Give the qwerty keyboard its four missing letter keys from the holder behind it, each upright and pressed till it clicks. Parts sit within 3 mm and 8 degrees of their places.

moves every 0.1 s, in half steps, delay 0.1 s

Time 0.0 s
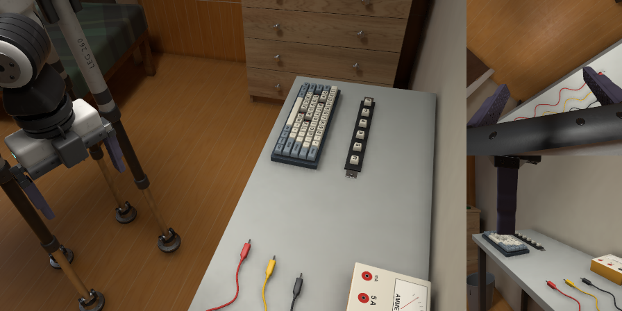C544 R435609348500600500571500570110e347571353

hold
B502503500
B508509500
B517518500
B525527500
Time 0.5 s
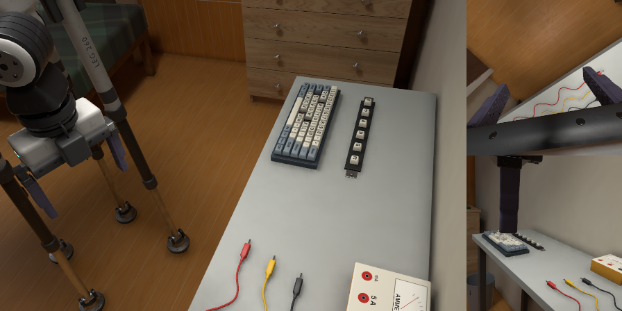C544 R439609348500600500571500570110e351571353

B531534500
B535538500
B536539500
B535538500
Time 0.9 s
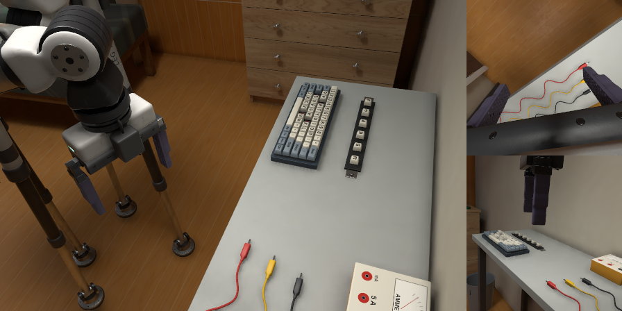C544 R459609349500600500571500570110e371571354

B531534500
B526528500
B518520500
B509510500
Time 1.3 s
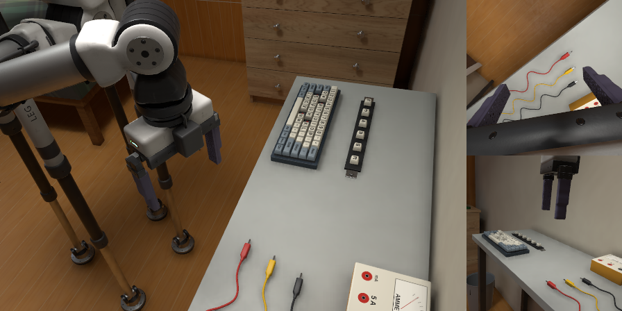C544 R476609349499600500571500570110e387571354

hold
hold
hold
hold
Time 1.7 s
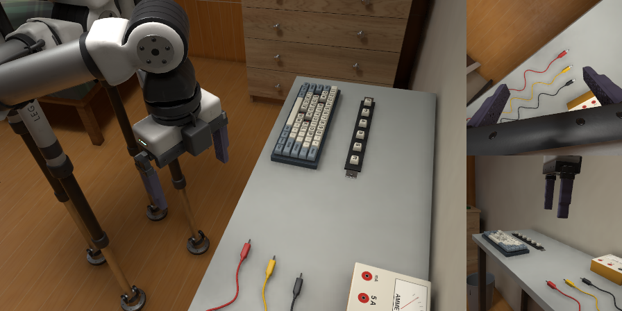C544 R476609349500600500572500570110e388571354

hold
hold
R521506522e510470501
R545512549e535460495
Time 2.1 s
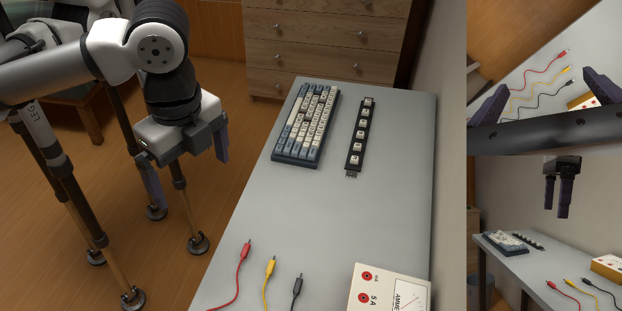C544 R477610350500600500572500570110e389569354

R571518577e562466485
R585520591500502500500
R593524600
R595524602
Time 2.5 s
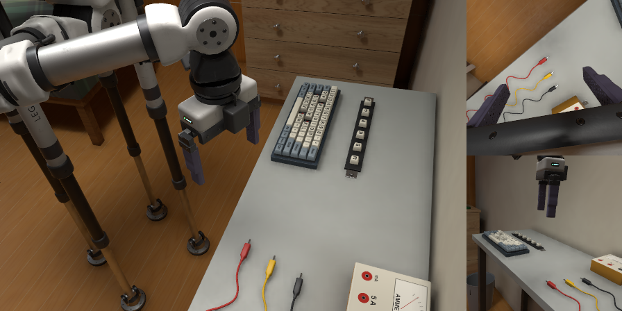C544 R493614368499600500572501569110e405564351

R595524602
R595522602
R595522602501502498500
R595522602
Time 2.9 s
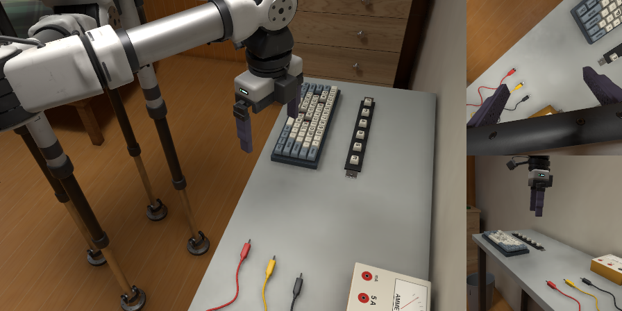C544 R511618389499600500572501569110e430562351

R593522601
R595522602
R595522600502502499500
R595524600
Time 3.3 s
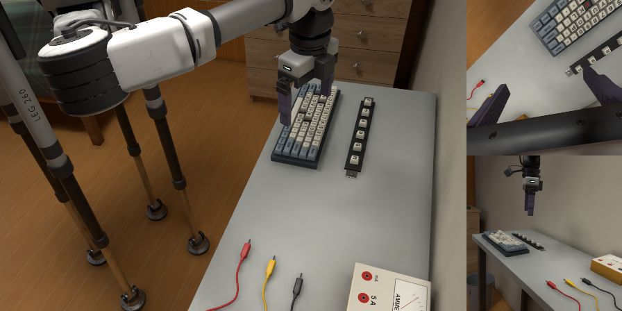C544 R530623409499600500573501568110e456563358

R595522600
R595522602
R595522602501502498500
R592522599
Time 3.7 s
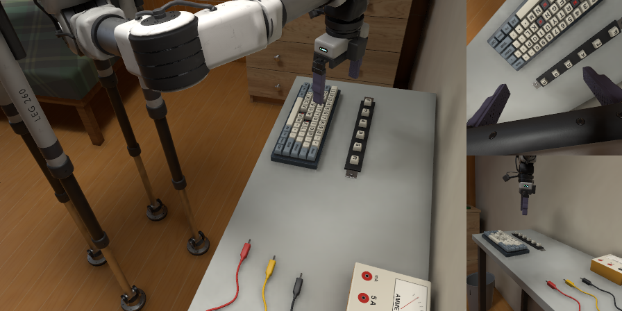C544 R549628430499600500574500568110e479565372

R579520583
R563514565
R536508535
hold
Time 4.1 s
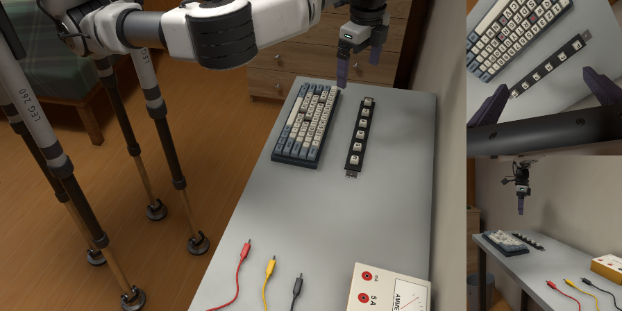C544 R561631444499600500574500567110e492568385

R502500499
hold
hold
R504528493500486500460
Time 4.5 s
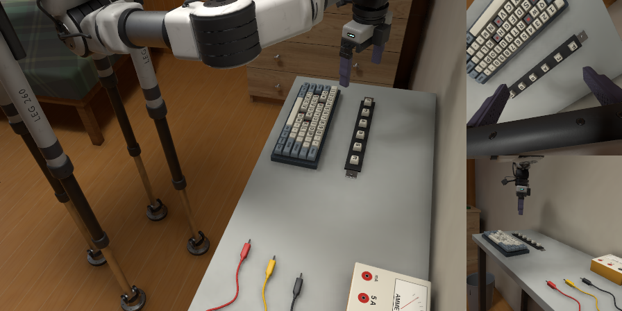C544 R561631444500600500574500567110e492568385

R510558486500470500460
R516592477500454500460
R519606474500446500500
R517600476498448499460
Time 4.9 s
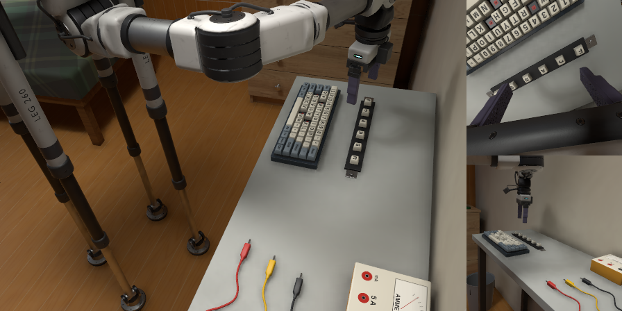C544 R564647440499600500553500585088e493577385

R513578481498458499460
R507542489498476499460
R503516495500492500472
hold
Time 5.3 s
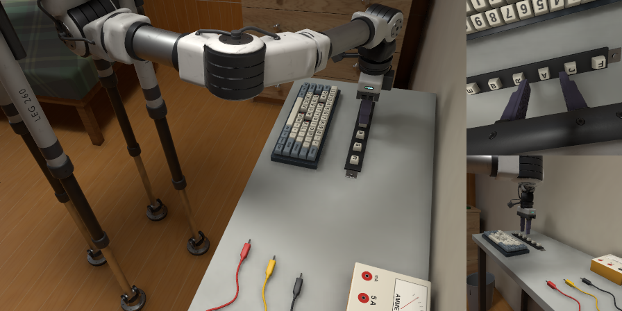C544 R566657438499600499535501594031e494583385

hold
hold
R500512500
R498526501500502500500
R498534501
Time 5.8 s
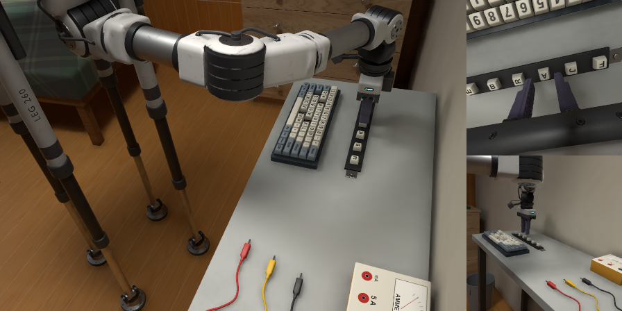C544 R565660438499600499535501594031e494584385

R499528502
R500518500
R500510500
hold
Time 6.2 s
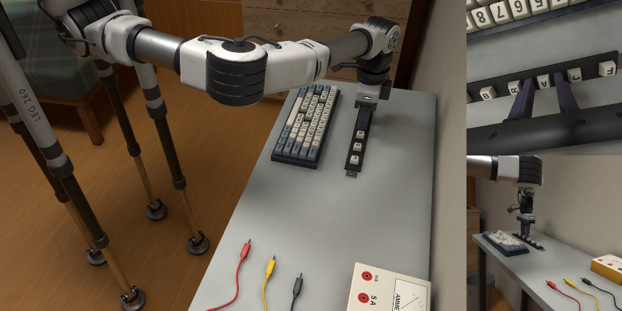C544 R565664438499600500536501593031e494586386

hold
R500500500500500500479
hold
hold
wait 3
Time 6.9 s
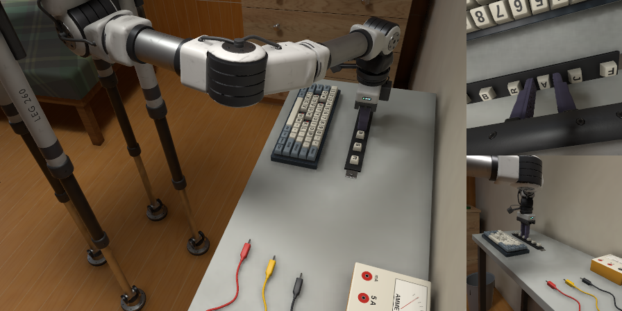C544 R565664438499600500536501593017e494586386

R500498500
R500480500
R497460503
R484452521
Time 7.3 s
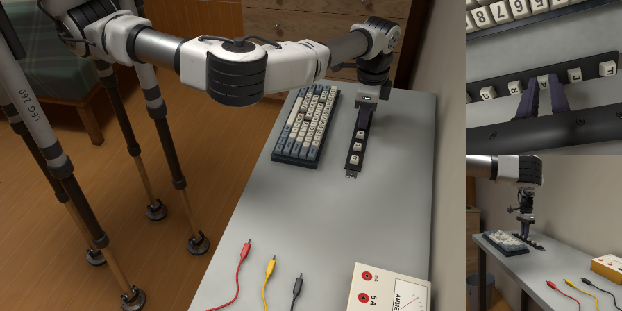C544 R566661438499600500536501593017e494584385

R467460545
R448478569
R434492586
R427500594
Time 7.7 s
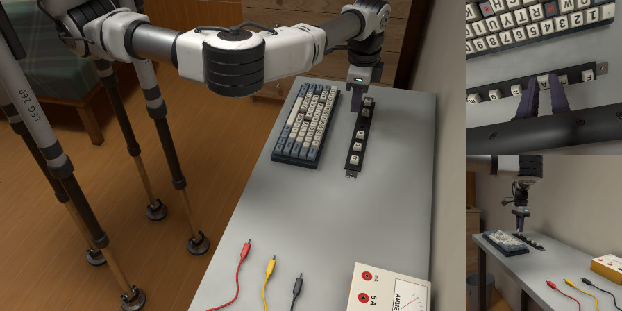C544 R558655448500600500536501593017e494580386

R430502593
R440510579
R453518560
R474516535
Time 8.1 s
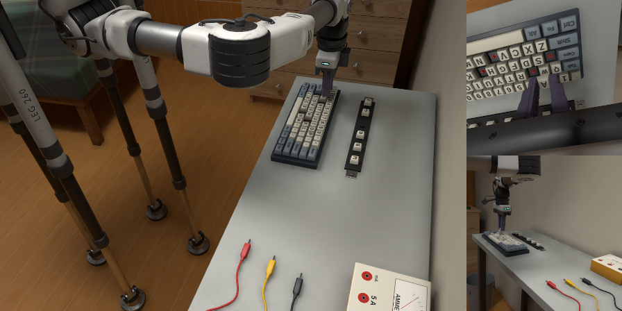C544 R545656465500600499536501593017e497580390

R490506514
R499500502
hold
hold
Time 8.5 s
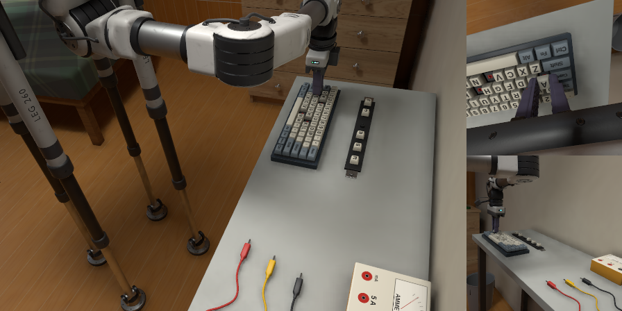C544 R542657468499600500536500593017e498581391

R502504501
R502508501
R501508502
R500506500498500499510
R500502500498500499505
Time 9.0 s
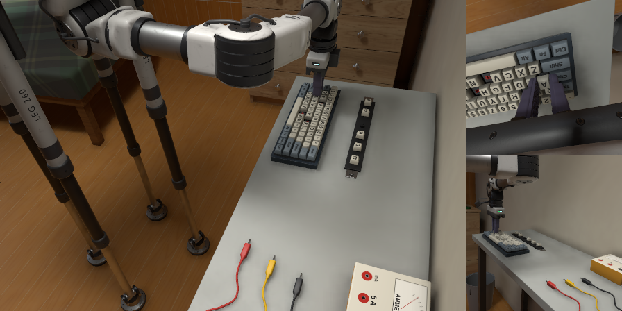C544 R542659468500600499536501593017e498581392

R500502500500500500500
R500500500
hold
hold
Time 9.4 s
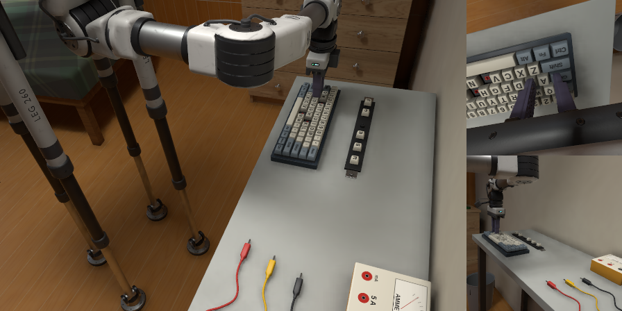C544 R542659468500600499536501593022e498581392

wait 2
R500496500
R500492500500500500478
hold
R500496500
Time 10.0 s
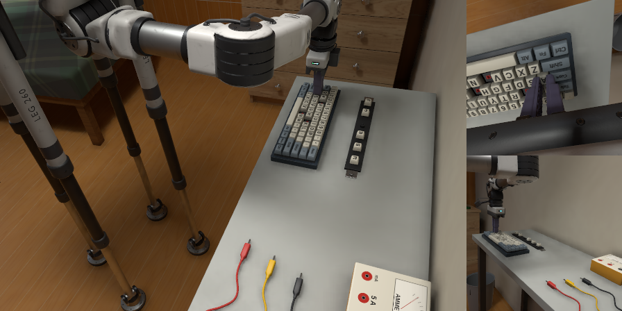C544 R542658468500600499536501593000e498581391

hold
R500500500
R500508500
R500514500
R500518500
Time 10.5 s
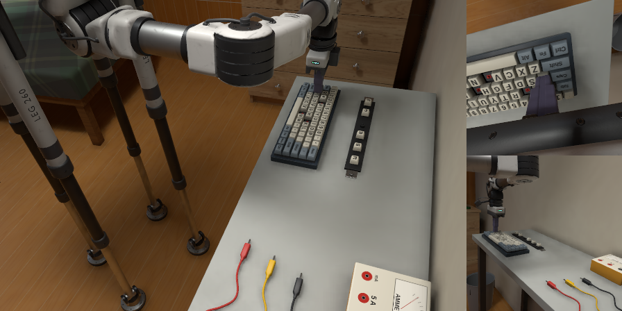C544 R542658468500600499536501593000e498581392

R500520500
R500526500
R500528500
hold
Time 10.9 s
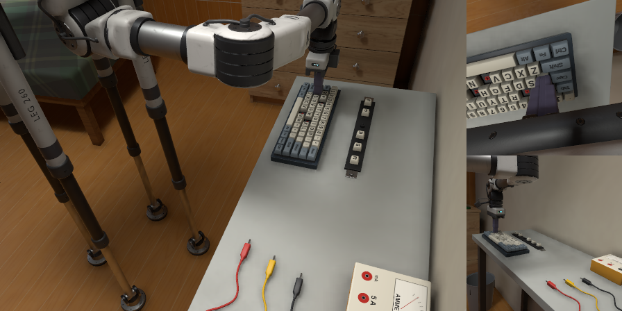C544 R542659468500600499536500593000e498582392

hold
R500502500
R503480497500500500531
R519474484
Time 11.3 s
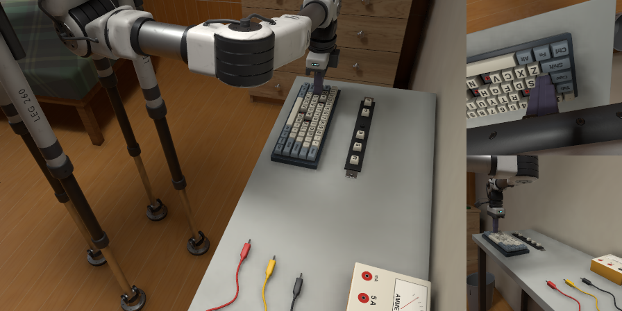C544 R543658468500600499536501593000e498581392

R537476471
R562492454
R577498444
R585500438
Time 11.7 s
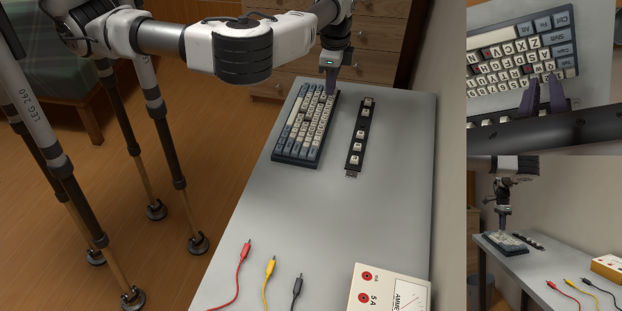C544 R554655460500600499536501593029e497580391

R582500439
R572508447
R555514459
R531512477
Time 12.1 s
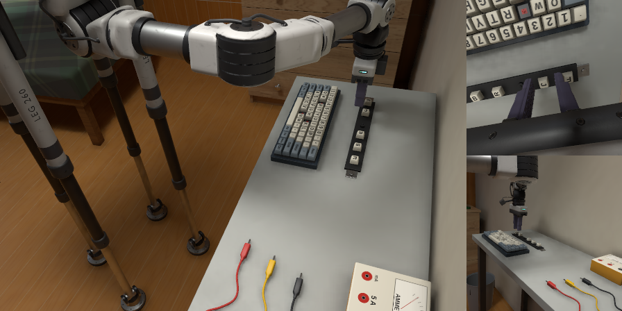C544 R568656449499600499536501593031e499582393

hold
hold
hold
R501500498
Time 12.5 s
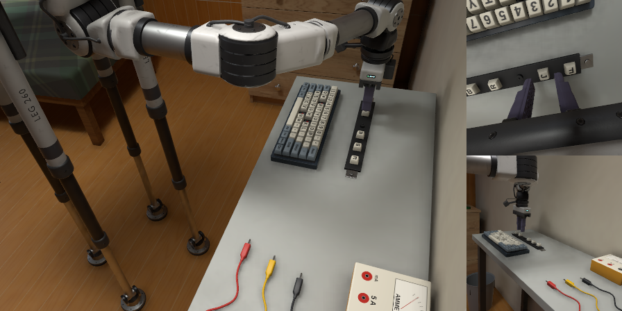C544 R569657448500600499536501593031e499583394

R501502498
R500514500
R500526500
R500532500
R500528500
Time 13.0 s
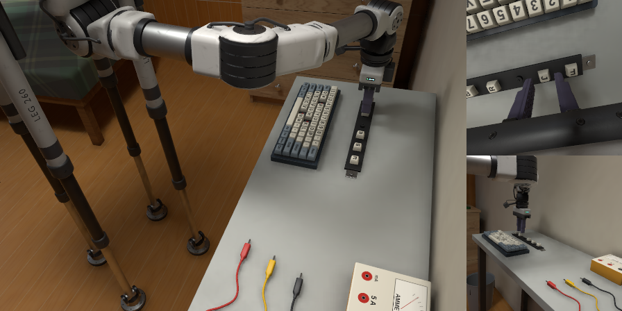C544 R569660448500600499536501593031e499585394

R500520500
R500510500500500500479
hold
hold
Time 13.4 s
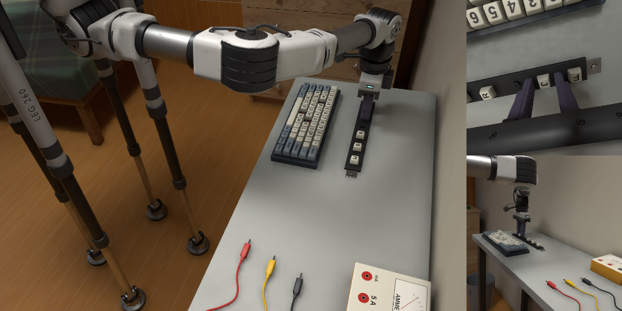C544 R570664448500600499536501593031e500586394

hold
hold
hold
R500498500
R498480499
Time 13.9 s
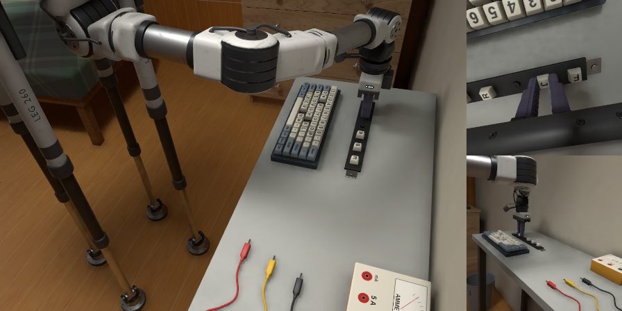C544 R569664448500600499536501593017e499586394

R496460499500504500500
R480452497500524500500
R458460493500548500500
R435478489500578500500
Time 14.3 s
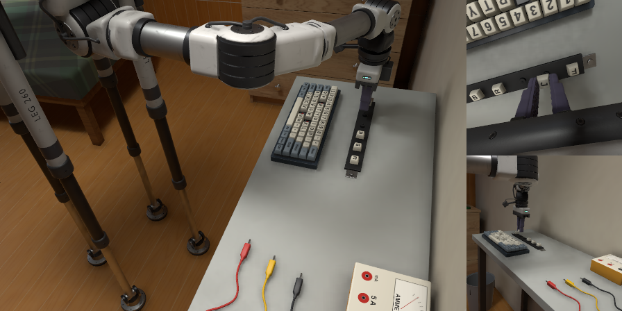C544 R566656448500600499550501587018e497581390

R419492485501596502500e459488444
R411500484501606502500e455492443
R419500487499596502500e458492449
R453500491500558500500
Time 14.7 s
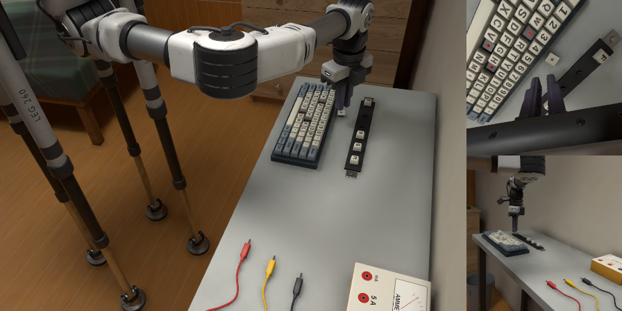C544 R549654444500600499593500536010e489578379

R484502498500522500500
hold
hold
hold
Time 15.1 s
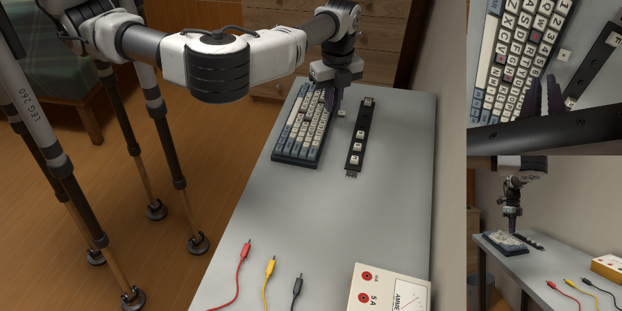C544 R547655444500600499596500527010e488578378

R505502505510484503517
R511504511519466507500
R518508517527448514500
R520508520532436519500
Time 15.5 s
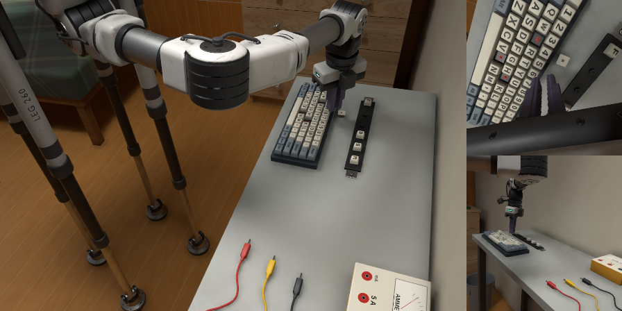C544 R549655446494599509589501546011e488583378

R521508522533428525500
R520508520530426529500
R518506517527426532500
R517506513524430533500
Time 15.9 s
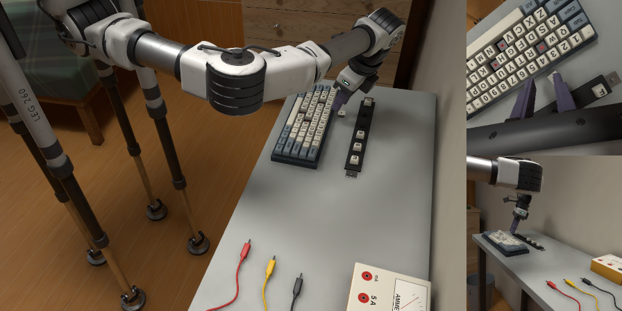C544 R553657450466592520556502583027e497591390

R513504512519440530500
R510504509512452524500
R505502503505472514500
hold
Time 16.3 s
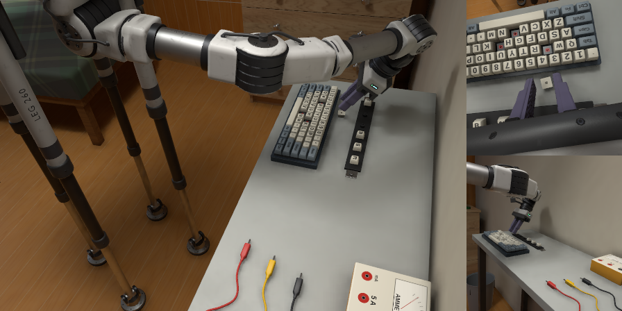C544 R555658452445582514525500597027e505595409

hold
hold
hold
R500520500
R498536499
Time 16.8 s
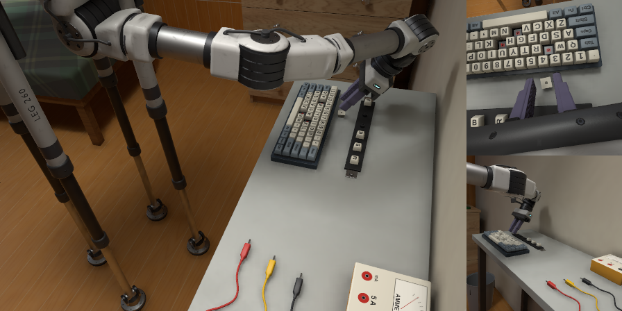C544 R555658452445582513524501597027e505595409

R498540499
R498530499
R500518500
R500510500499498498483
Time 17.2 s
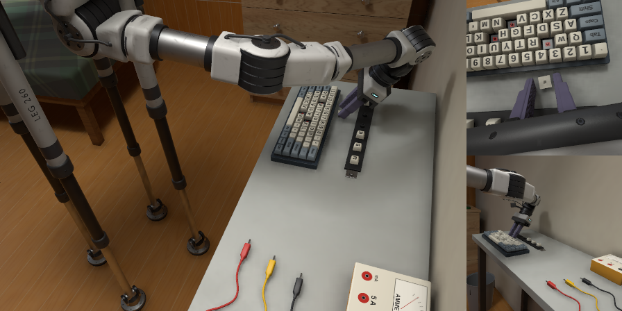C544 R554665451445582513524501597027e505598410

hold
R500500500500500500500
hold
hold
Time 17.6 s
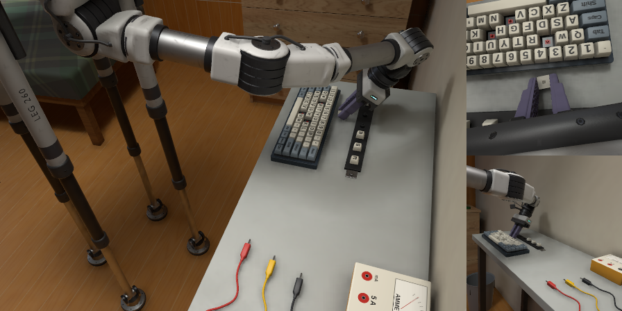C544 R555665451445583512524501597017e505598410

hold
R500498500
R500484500
R500468500498502499500
R500472500486514492500
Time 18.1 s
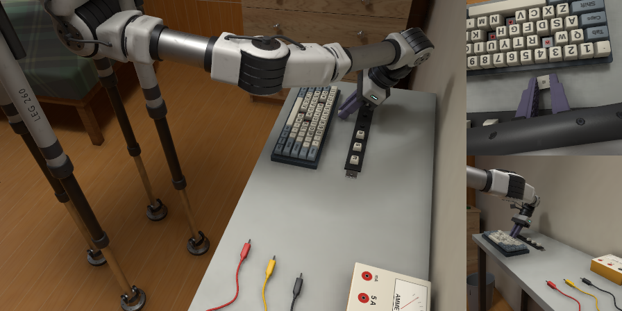C544 R555664451445583513524501597017e505597409

R501488498471530486500
R503500497456548478500
R505502497447558473500
R502502499440564469500
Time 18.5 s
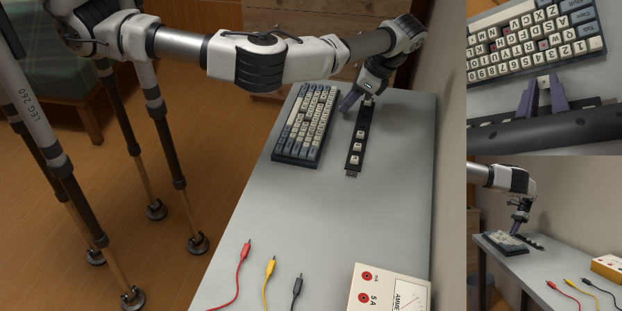C544 R555661451457590505547518586017e503590402

R502500499438566469500
R503500497438566469500
R505502497440566469500
R505502497440566469500
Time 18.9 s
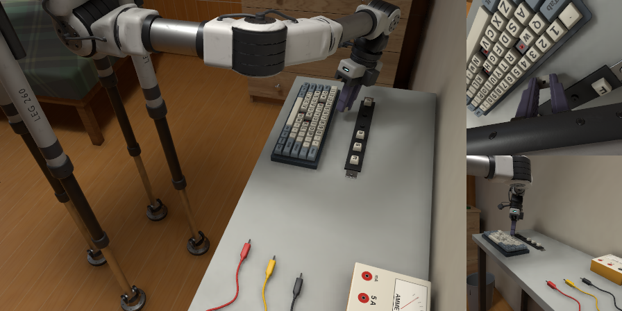C544 R556661450475595479583532545017e505582406

R505502497438566469500
R505502495438566469500
R505502497440564469500
R503502497448556472500
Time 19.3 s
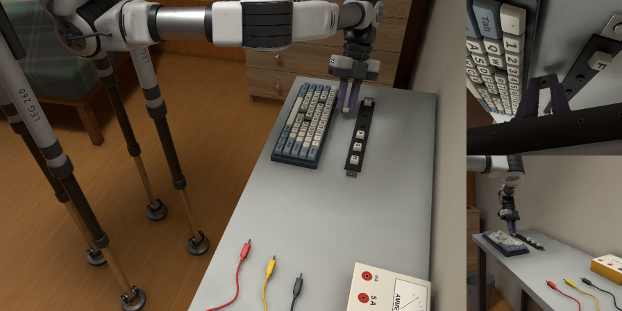C544 R557662450480585451598519491017e509581420

R502500499458542478500
R501500496476524487500
R501500498
hold
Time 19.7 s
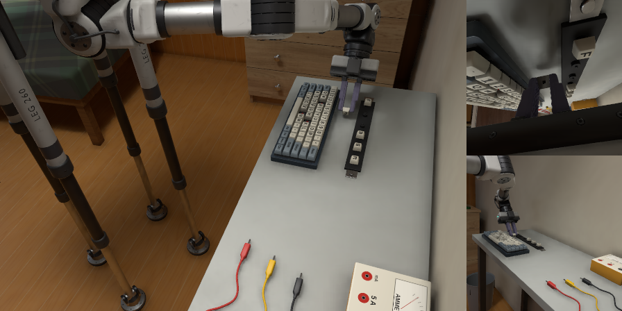C544 R557662449476574437594500465017e510583429

hold
R502510499
R502516499
R501518498
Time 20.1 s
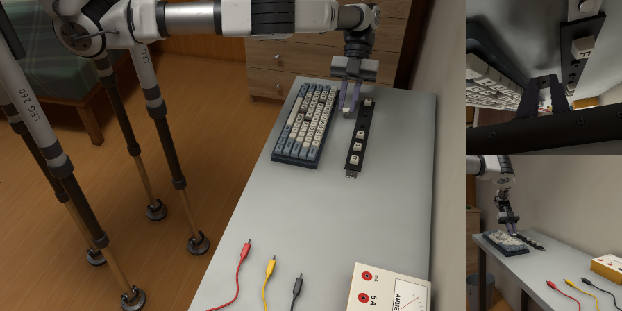C544 R557663449476574437594500465017e510584429

R500510500500500500510
R500506500
hold
hold
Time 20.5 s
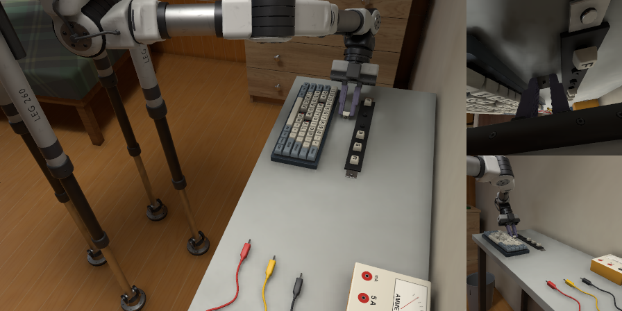C544 R558665449476574437594500465027e510585429

R500496500
R500476500
R500458500502500499500
R501466498512500495500
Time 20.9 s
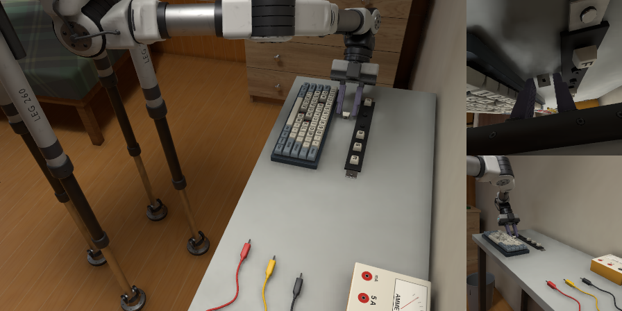C544 R558662449476574437594500465027e510582428

R499486498525500490500
R499502498540500484500
R499502498551500479500
R499500498558500478500
